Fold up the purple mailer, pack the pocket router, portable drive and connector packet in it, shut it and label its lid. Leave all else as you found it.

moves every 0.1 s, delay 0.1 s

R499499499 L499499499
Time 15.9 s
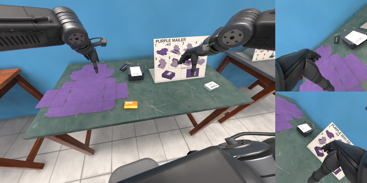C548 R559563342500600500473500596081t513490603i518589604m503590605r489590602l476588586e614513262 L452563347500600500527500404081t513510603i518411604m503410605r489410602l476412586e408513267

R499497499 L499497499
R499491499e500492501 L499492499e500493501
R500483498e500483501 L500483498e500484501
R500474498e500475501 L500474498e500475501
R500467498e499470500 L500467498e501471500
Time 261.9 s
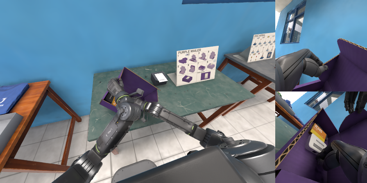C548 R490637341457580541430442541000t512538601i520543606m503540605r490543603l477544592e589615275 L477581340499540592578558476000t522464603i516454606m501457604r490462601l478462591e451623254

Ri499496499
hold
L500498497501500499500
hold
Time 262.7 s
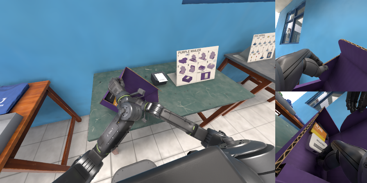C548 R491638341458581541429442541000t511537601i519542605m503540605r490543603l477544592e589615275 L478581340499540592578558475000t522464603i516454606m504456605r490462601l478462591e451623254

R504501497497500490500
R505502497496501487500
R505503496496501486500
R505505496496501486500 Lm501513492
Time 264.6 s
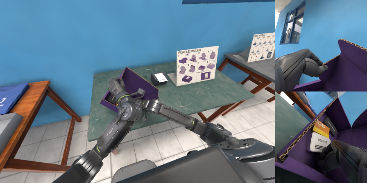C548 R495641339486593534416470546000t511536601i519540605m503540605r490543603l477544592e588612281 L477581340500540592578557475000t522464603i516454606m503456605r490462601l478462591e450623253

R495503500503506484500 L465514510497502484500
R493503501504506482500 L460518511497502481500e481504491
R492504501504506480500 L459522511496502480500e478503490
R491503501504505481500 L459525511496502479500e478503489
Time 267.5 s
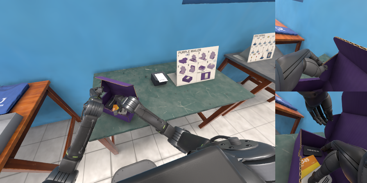C548 R466635337473595512450475583081t512489603i518586605m504590606r489590602l477586586e554624280 L445608351535542584591506459000t522463602i516454606m503457604r490464601l478462591e427624241

R493506487500499500500 L498501499504512509500
R495505489 L499501499503510507500
R497503493
hold
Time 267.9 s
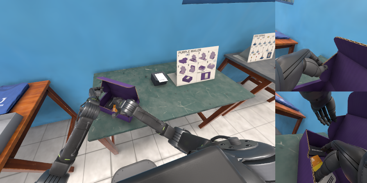C548 R465637334473595512449475582081t512489603i518586605m504590606r489590602l477586586e554624280 L444609351540542581586514450000t522463602i516454606m503457604r490464601l478462591e421623239

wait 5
R501499500
hold
hold
R501501499
R501503498
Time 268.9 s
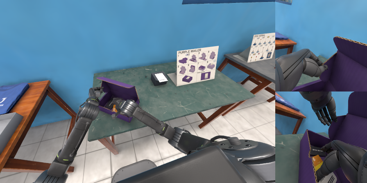C548 R464637334473595512449475582081t512489603i518586605m504590606r489590602l477586586e554624280 L444609351541542581585515450000t522463602i516454606m503457604r490464601l478462591e421623239

R501505497500499500500 Lt499474484i501515494r500501500
R501506497
R501507497
R501507498 L501499499
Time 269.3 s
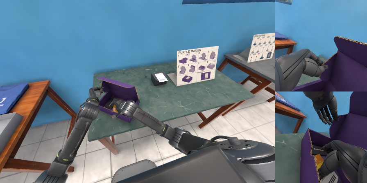C548 R465639333473595512448475582081t512489603i518586605m504590606r489590602l477586586e555625279 L444609351541542581585514450000t523463602i518454607m503458604r490465601l478462591e421623239

R501507498 Li498514495m501512492
R501507499
R501507499
R501507499
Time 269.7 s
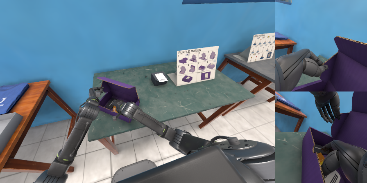C548 R465641333473595512448475582081t512489603i518586605m504590606r489590602l477586586e555625278 L444609351541542581585515450000t523463602i516454606m504458604r490465601l478462591e421623239

R500507499
hold
R500502499 Li500514495m500513491
hold
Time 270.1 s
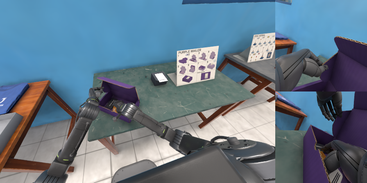C548 R465643333473595512448475582081t512489603i518586605m504590606r489590602l477586586e555625277 L444609351541542581585515450000t523463602i516455606m504458604r490465601l478462591e421623239

hold
R495499501e497497506
R490499503e494495511
R486499505e491493514
R485499506e489493515
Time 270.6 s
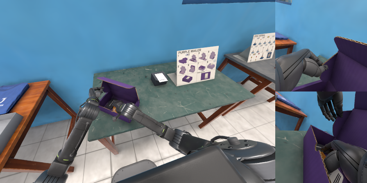C548 R462644334473595512448475582081t512489603i518586605m504590606r489590602l477586586e554624280 L444609351541542581585515450000t523463602i516455606m504458604r490465601l478462591e421623239

R485499507
R486499507
R487499507
R488499507
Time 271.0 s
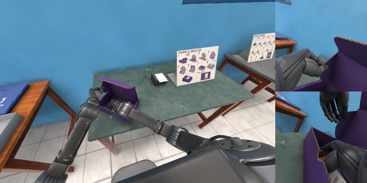C548 R457644337473596512448475582081t513489603i518586605m504590606r489590602l477586586e550623283 L444609351541542581585515450000t523463602i516455606m504458604r490465601l478462591e421623239

R492499507
R497499507
R500499505
R502498502
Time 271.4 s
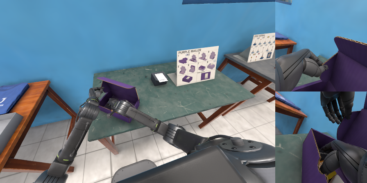C548 R455643339473595512448475582081t513489603i518586605m504590606r489590602l477586586e548622284 L445609351541542581585515450000t523463602i516455606m504458604r490465601l478462591e421623239

R505493497
R508486494
R512482493
R515479495
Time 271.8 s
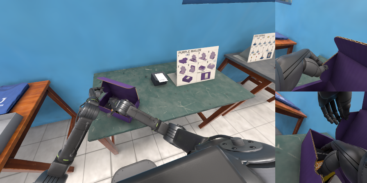C548 R457641338473595512448475582081t513489603i518586605m504590606r489590602l477586586e549622284 L445609351541542581585515450000t523463602i516455606m504458604r490465601l478462591e421623239

R517479497
R517480499
R513485499
hold
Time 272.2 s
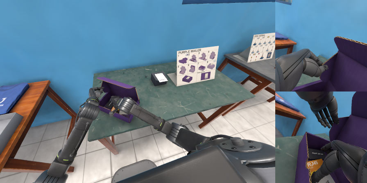C548 R462634337473595512448475582081t513489603i518586605m504590606r489590602l477586586e553621285 L444609351541542581585515450000t523463602i516455606m504458604r490465601l478462591e421623239

hold
hold
hold
R505485495504502504500t500503501i500499500m500497499r500497500l500488505
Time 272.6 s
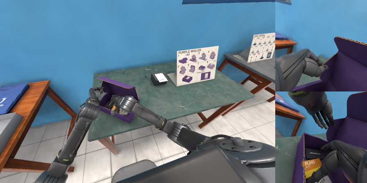C548 R463633337473595512448475582081t513489603i518586605m504590606r489590602l477586586e554621285 L444609351541542581585515450000t523463602i516455606m504458604r490465601l478462591e421623239

R510472490509503507500t500508501i500493500m500492499r500491500l500482505
R514462483511505511500t500511501i500490500m500489500r500488500
R515463477511506513500t500512500m500488500r500489500l500490501e517509480 L501499498
R515472470505508516500t500512500i500492499m500487500r500489500l500494500 L500499495500497500500
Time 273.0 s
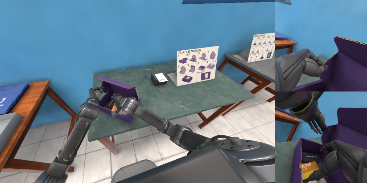C548 R467622333463590524457460581062t513502604i517575606m504577605r490577603l477567591e558623281 L444609351540542581585515450000t523463602i516455606m504458604r490465601l478462591e421623239

R515482463498509518500t500512500i500490500m500488500r500489500 L500499491500492500500
R514491458493509519500t500513500i500489500m500488500r500489500 L499499485500487500500
R515496455490509520500t500504500i500499500m499500500r500494500l500503500 L500499480500483499500
R519498459490509520500t501513498i500495499m500497499r500494500l500501500 L501499477500480499500
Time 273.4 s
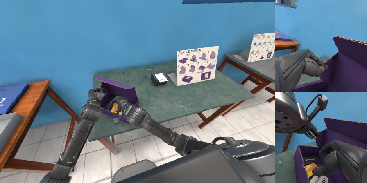C548 R471619320447582523474459587042t513513604i517567606m503567605r490566603l477566591e562628267 L444609347529542586591515462000t523463602i516455606m504458604r490465601l478462591e426625237

R524498468489509520500t500502500i500496500m500496500l500499500 L502500475500477499500e537511492
R533497484490509519500t500503500m500495500 L503500475500476499500e538510494
R540496498490509518500i500500501m500499500 L504499475500476500500e540508495
R546496508491508517500t500511498i500495499m500499499 L506499475500476500500e545507495
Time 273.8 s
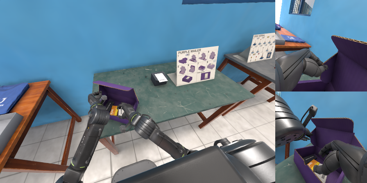C548 R479618315434573520489465593034t513517604i517563606m504563605r490563603l477564591e571629253 L443609341509542590597515483000t523463602i516455606m504458604r490465601l478462591e438629234

R548495512491508517500t499500500i500499500m500499500 L507499476500477500500e545505496
R548494513491508517500 L507499478500479499500
R545494513492508516500t500494501i500502500 L507499481500482499500
R533495509494506512500 L506499485500486499500e529499498
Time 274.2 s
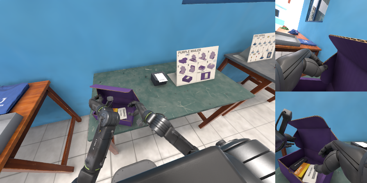C548 R495616319422560519504475597032t512517604i517562605m504562605r490563603l477564591e584624247 L445609333486542590599515508000t523463602i516455606m504458603r490465601l478462591e450630233

L504499489500490500500e525499497
L502500493500494500500e518499498
hold
hold
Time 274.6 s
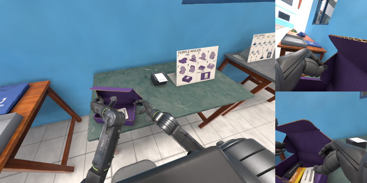C548 R498615320420557519507477597033t513517604i517562605m504562605r490563603l477564591e588622245 L445609331480542588598515515000t523463602i516455606m504459603r490465601l478462591e456630232

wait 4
R499500499
hold
hold
R511501495499502506500
R523502493497504512500
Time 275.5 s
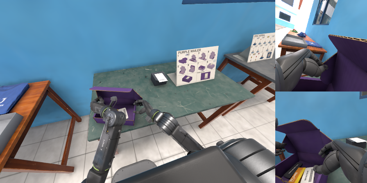C548 R498615320420557520507477597033t513517604i517562605m504562605r490563603l477564591e588622244 L445609331480542588598515515000t523463602i516455606m504459603r490465601l478462591e457630232

R534501495496506517500
R538498501495507520500e525479471
R537491510494506521500e524480485
R533485517492505521500e521484499
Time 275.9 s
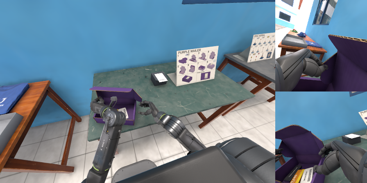C548 R510615320411540523518485597033t513517604i517562605m504562605r490563603l477564591e596616235 L445609331480542588598515515000t523463602i516455606m504459603r490465601l478462591e457630232

R521476524491504520500e512493514
R507472526491503518500t500502500i500498500m500498500r500498500l500499500e501503524
R492479522494503513500t500506499m500499500e488512524
R482490515t500502500m500498500r500497500l500497500e479517519
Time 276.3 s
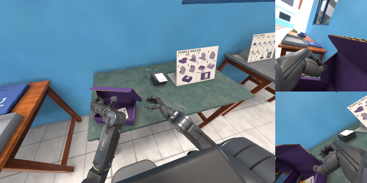C548 R514607328405523523523499597030t513518604i517561605m504561605r490562603l477563591e598615241 L445609331480542588598515515000t523463602i516455606m504459603r490465601l478462591e456630232

R476499509t500504500i500496500m500495500r500494500l500494500e474519514
R475502506i500496500r500494500e474518511
R481502503t500503500i500496500m500495500r500494500l500495500e480513507
Rt500503500i500496500m500495500r500494500l500495500e489507504
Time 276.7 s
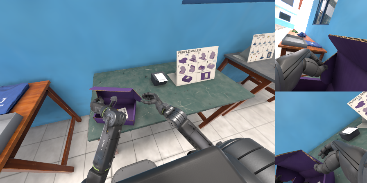C548 R507607331405521524524500597022t513522604i517557605m504556605r490555603l477558591e590621245 L445609331480542588598515515000t523463602i516455606m504459603r490465601l478462591e457630232

Rt500503500i500496500m500495500r500494500l500495500
Rt500504500i500496500m500495500r500494500l500496500
Ri500495500m500495500r500494499l500496500
Rt500504500i500495500m500495500r500494499l500496500
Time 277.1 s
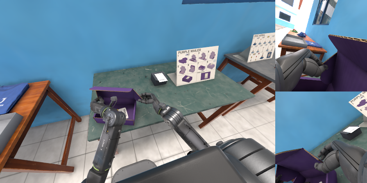C548 R506607331405521524524500597014t513525604i517553605m504551605r490549603l477553591e589621245 L445609331480542588598515515000t523463602i516455606m504459603r490465601l478462591e457630232

Rt500504500i500495500m500495500r500494500l500496500
Rt500504500i500495500m500495500r500497500l500496500
Rt500499500i500495500m500495500r500501500l500496500
Ri500495500m500500499r500501499l500496500
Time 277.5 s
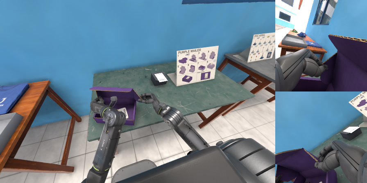C548 R506607331405521524524500597008t513526605i517547605m504547606r489545603l477548591e589621245 L445609331480542588598515515000t523463602i516455606m504459603r490465601l478462591e457630232

Rt500507498i500498499m500498498r500498499l500495500 Lt499473484i500515494m501511493
Rt501516496i500496498m500497498r500498499
Rt502523492i499493496m500495498
Rt502523492i499491496m500493498r501497499 Li499514495m502509495
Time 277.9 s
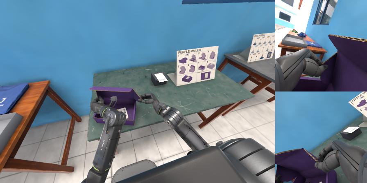C548 R506607331405521524525500597005t513528604i517544605m503547605r489546602l477543591e589621245 L445609331480542588598515515000t523462602i518454607m502459603r490465601l478462591e457630232

Rt502520492m500492497r501496498
Rt502518493i500491496m500491496r501494498 Lm502507496
hold
R498501500i500492496
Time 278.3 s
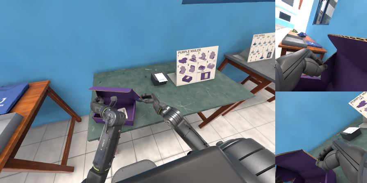C548 R506607332405521525525499597002t512530604i517543604m503547606r489546602l477543591e589621245 L445609331480543588598515515000t524462602i519454607m502460603r490465601l478462591e457630232

R498501504498503499500 L500498499501501499500
R497501510498506498500 L500498499502502498500
R496501514498509496500 L499499499502502497500e493500498
R495501516498511496500 L499499499502503496500
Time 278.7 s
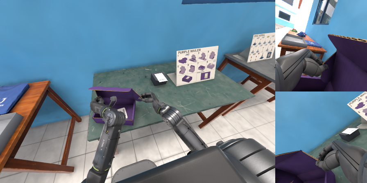C548 R506607335408524531532500595000t512531604i517542603m502545605r490545602l477543591e584624245 L445609331482542589598513514000t525463602i520454607m502460603r490465601l478462591e456630232

R494502517497512496500 L500499499502503496500
R493502517497513496500i500495498r501495498 L500499499502503497500e491501498
R493502515497514496500 L500499498502503497500
R492502513497515496500e456512501 L500499498502503497500
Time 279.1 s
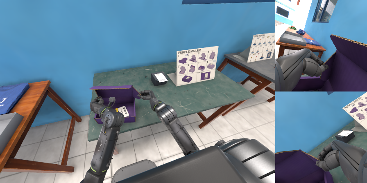C548 R504607341414529543545500589000t512531604i518542604m502545605r490544602l477542591e572629246 L446609331486541590599510511000t525463603i520454607m502459603r490465601l478462591e454630232

R491502511497516497500e460509503 L500499498502503497500
R489502509498516497500e465506505 L501498498503503497500
R488502507498516497500e467504505 L501498498503503496500t497472483i497515494m502508495
R487502504498516498500e469503504 L501498499503504496500
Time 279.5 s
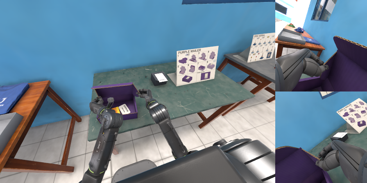C548 R502608344423532555558500581000t513531604i518543604m503544605r490543601l477542591e560631246 L446609331489540591599507509000t524464603i519454607m502459603r490465601l478462591e453631231

R487501502498516498500e470502505 L501499499
R486501500498516498500e472501506 L501499499502504497500
R486500499499516499500i499492497r500498499e474500508 L501498498502504497500
R486499498499516499500e476500510 L501498498503504496500e503501493
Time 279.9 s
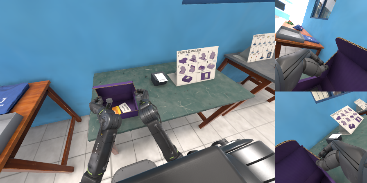C548 R499608345434535567572501570000t513532604i518544604m503543604r490541601l477542591e551632248 L446609331493539592600504506000t524464603i519453607m502457604r490465601l478462591e452631229

R486499497499516499500e478499512 L501498498503504496500t497472483m502511494
R487499496499516499500t501515494m501496498r500501501e480498514 L502498499503503496500
R491499497499511499500
L502499499502502498500m501514492
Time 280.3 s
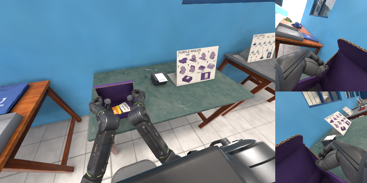C548 R496608345447536577583500556000t514532604i518545605m503543604r490541601l477542591e545631251 L446608330497537593600501503000t524464603i519453607m504455605r490465601l478462591e453631228

hold
R498500499
hold
hold
hold
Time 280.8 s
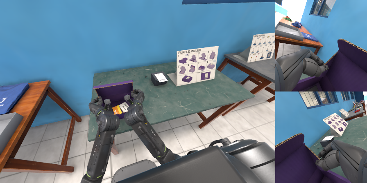C548 R495608345449536578584500555000t514532604i518545605m503543604r490542601l477542591e544631252 L446609330497537593600500503000t523464603i519453607m503455604r490465601l478462591e453631228

R499506494499500500500 L501504495500503499500
R500512489498500499500 L501511491499505499500
R501518486 L501516488498506499500
R502520485497499498500t499515494i499489495r500499500 L502518487498506499500
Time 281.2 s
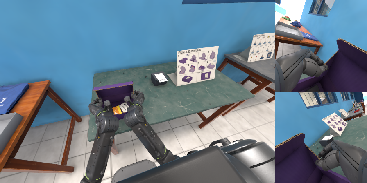C548 R496611342450537578584500554000t514532604i518545605m503543604r490542601l477542591e545631249 L446612328500538592600500499000t522463603i519452607m503455605r490465601l478462591e451631224

R503522486496498498500 L503519487497505499500
R503522487495498497500 L503520488496503500500
R503523489495498497500e512501490 L503521489495502500500i497518493
R502523490496499497500e511500492 L503520490
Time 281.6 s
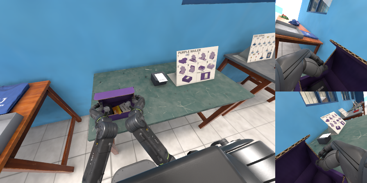C548 R497618338450542576583500555000t514532604i519545605m503543604r490541601l477542591e548631245 L447618325503542591600501497000t522462603i515452607m503455605r490465601l478462591e450632219

R501517493497499498500 L502515493497501499500
R500510496 L501509495498501499500
hold
hold
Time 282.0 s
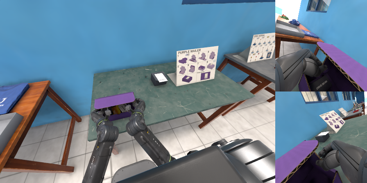C548 R497621337450544575583500555000t513532604i519544604m503543604r490541601l477542591e550632243 L447622323503543590600501496000t521462602i513452607m503456605r490465601l478462591e449632216

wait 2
R499500499t500508497i499495498m500498499
R499500498t500499500i500499500m500499500
R500500497i500501500m500501500r500501500l500501500
R501499495t500499500i500502500m500502500r500502500l500502500
